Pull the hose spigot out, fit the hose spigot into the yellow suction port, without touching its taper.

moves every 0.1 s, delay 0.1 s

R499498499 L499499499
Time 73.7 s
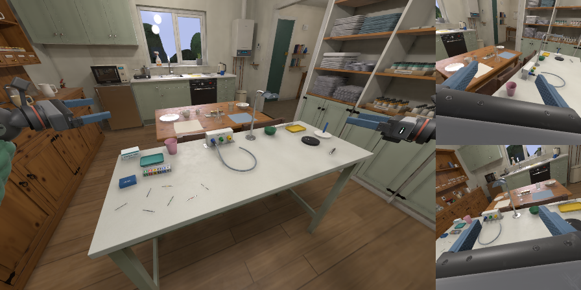C532 R618546368444507582583509556110e664645253 L403539370557507582579520442110e339636258

Re505494496
Re511488487
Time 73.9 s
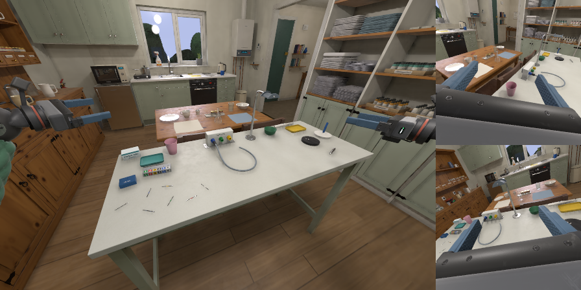C532 R618546368444507582583509556110e665645252 L403539370557508582579519442110e339636258

Re516483481
Re517481480
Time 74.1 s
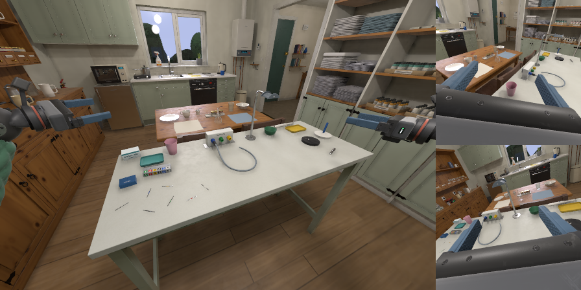C532 R618546368444507582583509556110e667642248 L403539370557507582579520442110e339636258

Re516480481 L499499498
Re516479481
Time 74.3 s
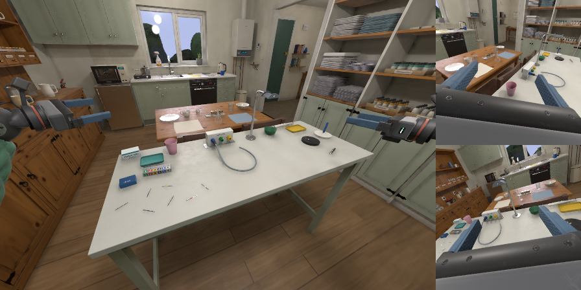C532 R618546368444507582583509556110e671638244 L403539370557507582579520442110e339636258

Re515479482
Re514479483
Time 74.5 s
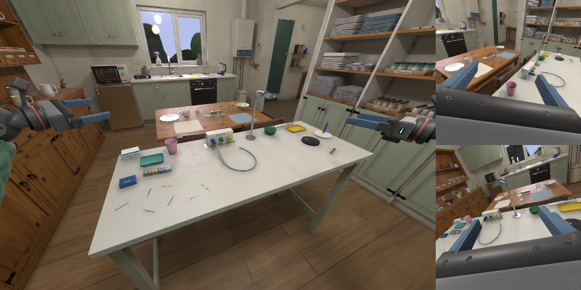C532 R618546368444507582582509556110e673634240 L403539370557508582579519442110e339636258

hold
hold
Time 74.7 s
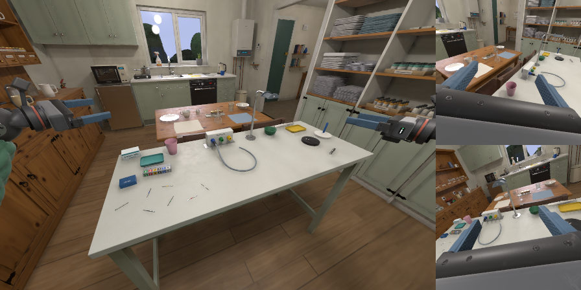C532 R618546368444507582583509556110e675631237 L403539370557507582579520442110e339636258

hold
R486502502498500499495e507489502
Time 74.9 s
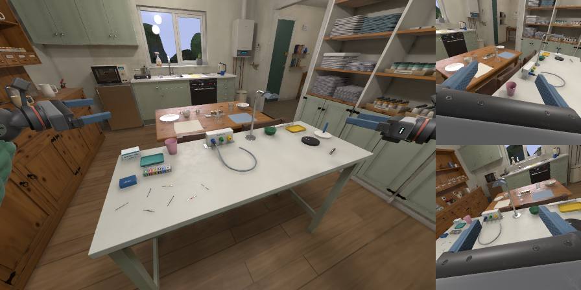C532 R618546368444507582583509556110e675631238 L403539370557508582579519442110e339636258

R470505506496501499485e513480506
R453508510494501498500e519469513
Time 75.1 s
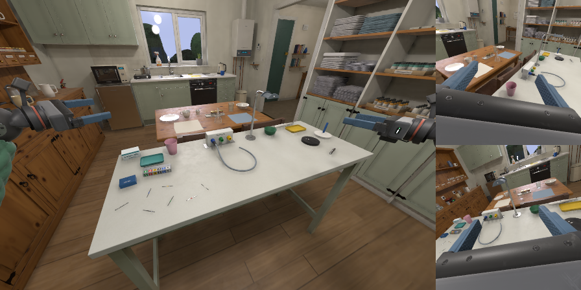C532 R613548369444510582583510555106e677627238 L403539370557508582579520442110e339636258

R443511513493501498480e522460522
R438513515492501498500
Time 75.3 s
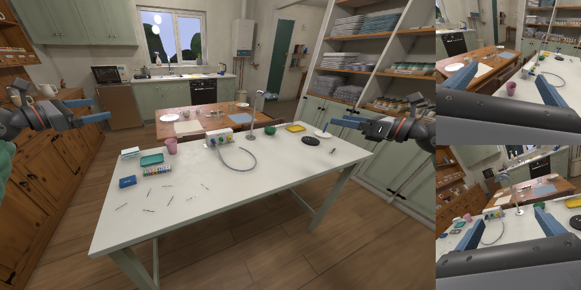C532 R601550372445515582583512554086e682620242 L403539370557508582579519442110e339636258

R438514515492502498491
R440513514492502497500
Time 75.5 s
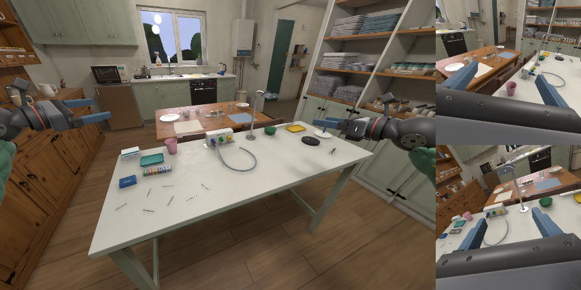C532 R589553376446520582584514552077e686610249 L403539370557508582579519442110e339636258

R444512513492501497490e520430544
R450511511493501498500e516425542
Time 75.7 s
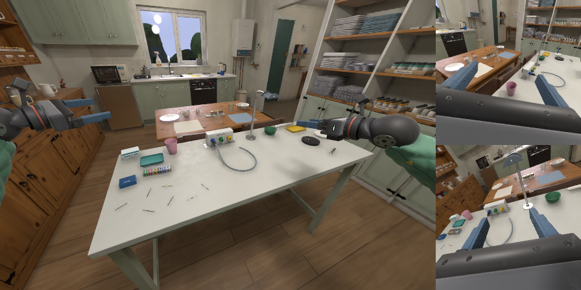C532 R577556379447526581585515550067e690597258 L403539370557508582579519442110e339636258

R459509509495501499500e511425536
R463509508495501499500e507422535
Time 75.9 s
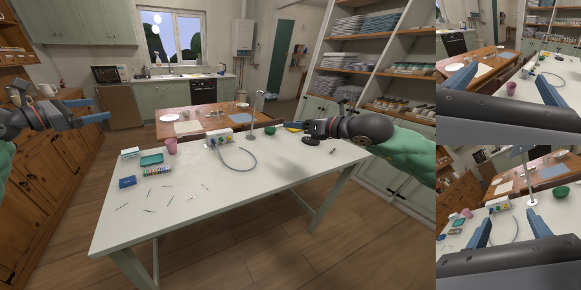C532 R568559381448530580586516549067e692583265 L403539369557508582579519442110e339636258

R465508508495501498491
R469507508496501498500
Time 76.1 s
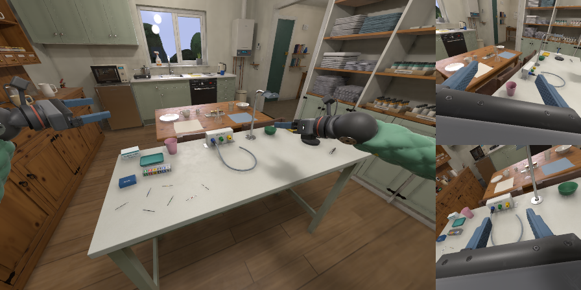C532 R561560383449533580586517548058e693565272 L403538369557508582579519442110e339635258

R473507506496500499500
R474507505496500499500e484422530
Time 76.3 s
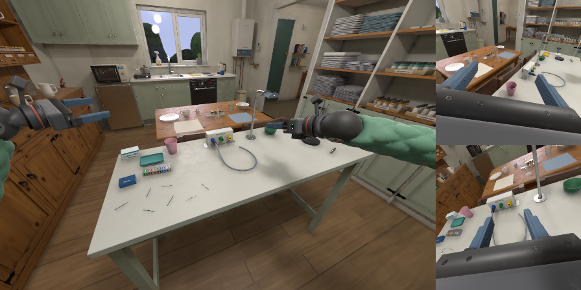C532 R556562384450535579587517547058e692548277 L403538369557508582579519442110e339635258

R472507506496501499491e479429536
R466510509496501498500
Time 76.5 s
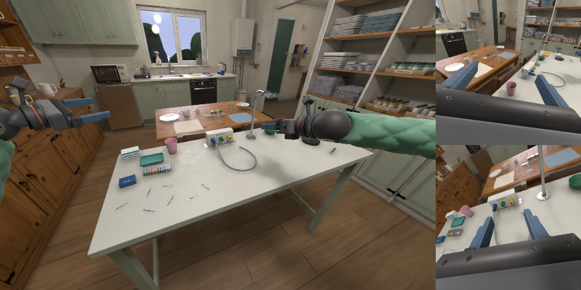C532 R550564386451538578587518546049e688534283 L403539369557507582579520442110e339636258

R461512511495501498500
R456514513494501498491
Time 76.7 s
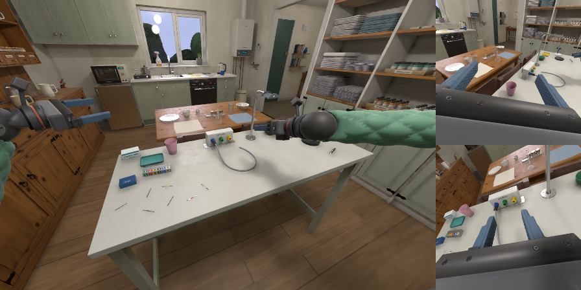C532 R542567388452542577588518545049e681521294 L403539369557508582579520442110e339636258

R452517514493501499500
R448520516492501498500
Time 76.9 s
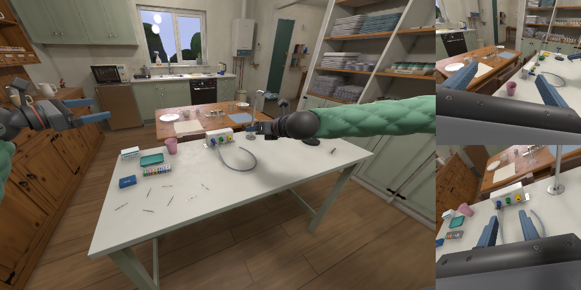C532 R532571391453546575588520543040e671511305 L403539369557508582579519442110e339636258

R447524519492501498500
R448527519492501498500e434473562
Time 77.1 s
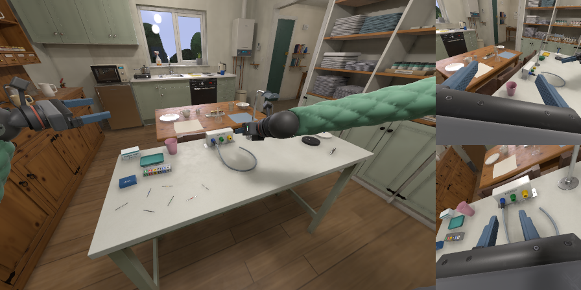C532 R522576395454551573589521541040e659503318 L403539369557508582579519442110e340636258

R454530520493502498500
R463528518494501498500
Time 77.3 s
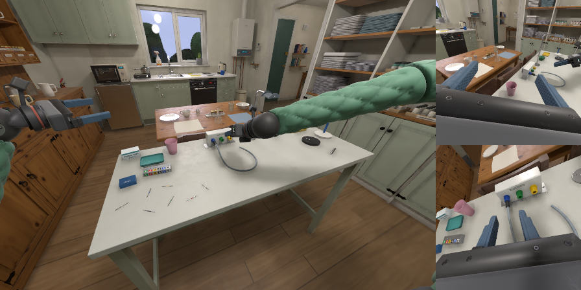C532 R511583399456556571590522539040e646499329 L403539369557507582579519442110e340636257

R477524514495501499500
R487519511496501499500
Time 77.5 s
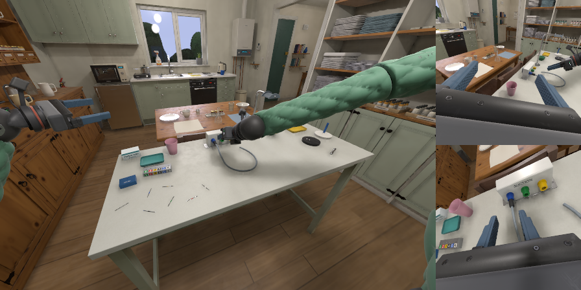C532 R506588403457559568590522537040e639499335 L403539369557507582579519442110e340636257

R496509506
hold
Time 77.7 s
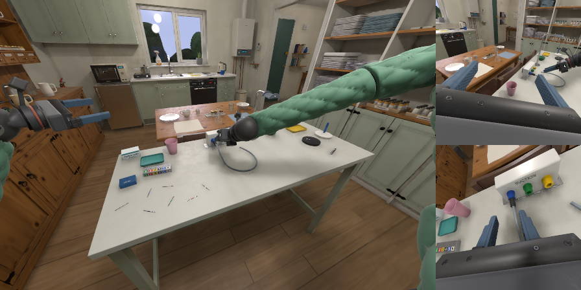C532 R504591404458560568591522536040e636500338 L403539369557507582579519442110e340636257

hold
hold
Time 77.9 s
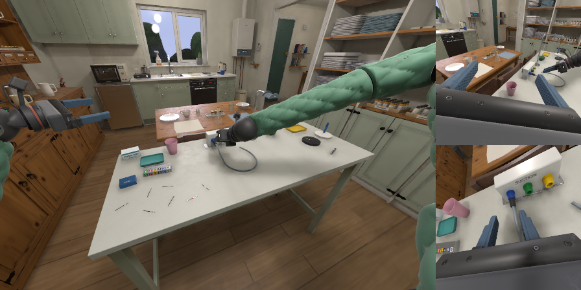C532 R504591404458560568591522536040e636500338 L403539369557507582579519442110e340636257

R501499499
hold
R502498499
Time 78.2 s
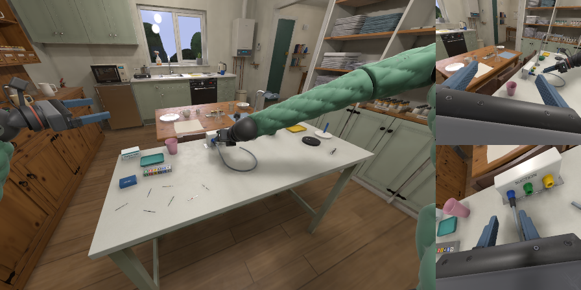C532 R504591404458560568591522536040e636500338 L403539369557507582579519442110e340636257

L501498499
hold
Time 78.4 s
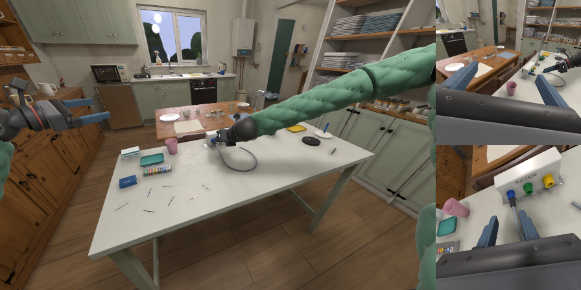C532 R504591404458560568591522536040e636500338 L403539369557507582579519442110e340636257

hold
R501500500
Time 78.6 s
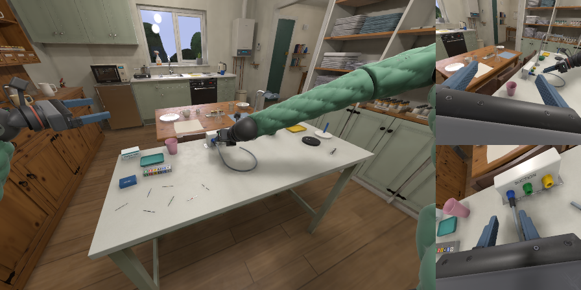C532 R504591404458560568591522536040e636500338 L403539369557507582579519442110e340636257

R499507507
R497515514
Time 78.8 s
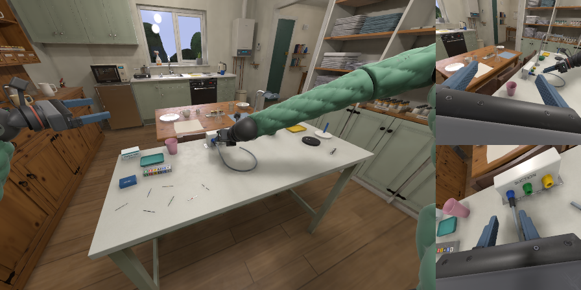C532 R504592406458560568591522536040e636500339 L403539369557507582579519442110e340636257

R494520519e484515519
R493520520500500501500e483515519
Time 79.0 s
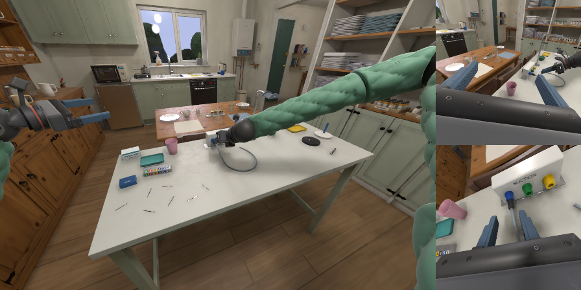C532 R503596410458560568591522536040e633503342 L403539369557507582579519442110e340636257

R491518519
R491516518
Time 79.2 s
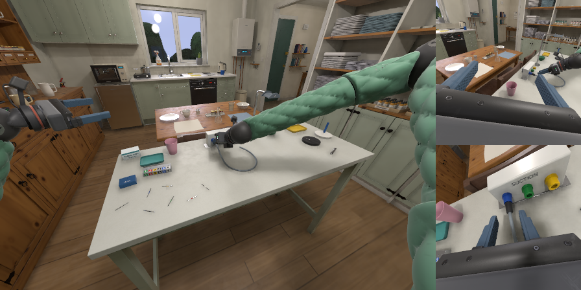C532 R501600414458560568590523536040e630505345 L403539369557507582579519442110e340636257

R492513515
R494510511
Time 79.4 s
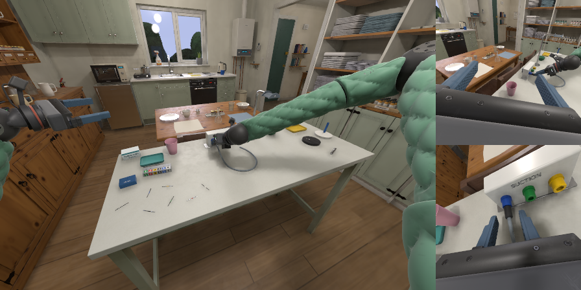C532 R499604417458560568590523536040e628508348 L403539369557507582579519442110e340636257

R497505507
R499502503
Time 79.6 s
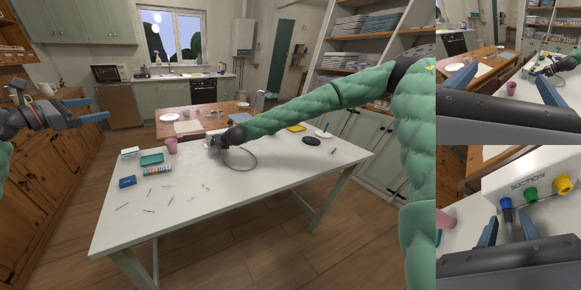C532 R498605419458560568590523536040e627509349 L403539369557507582579519442110e340636257

R500500501
hold
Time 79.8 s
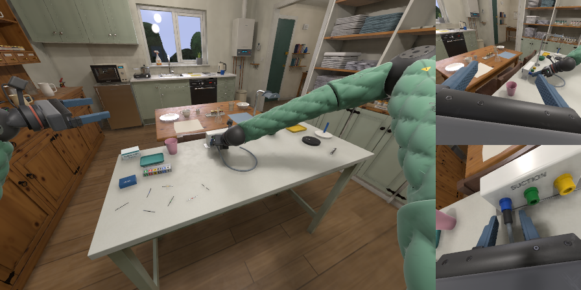C532 R498606419458560568590523536040e626510349 L403539368557507582579519442110e340636257

hold
R501498499500500500460
hold
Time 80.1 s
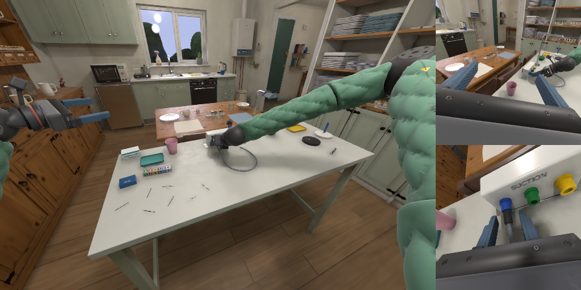C532 R498606419458560568590523536040e626510349 L403539369557507582579519442110e340636257

hold
hold
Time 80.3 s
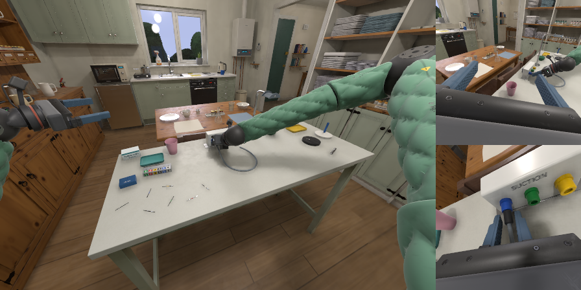C532 R498605419458560568590523536015e626509349 L403539369557507582579519442110e340636257

R501499499
hold
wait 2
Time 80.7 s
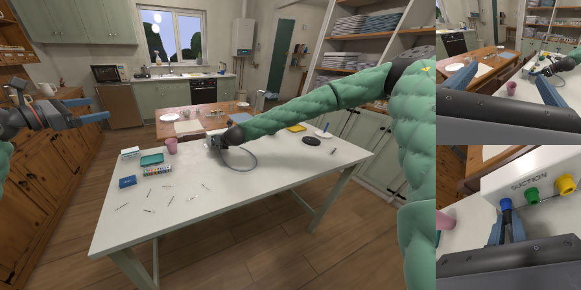C532 R498605419458560568590523536014e626510349 L403539369557507582579519442110e340636257

R502499497
R503499494
R504498491
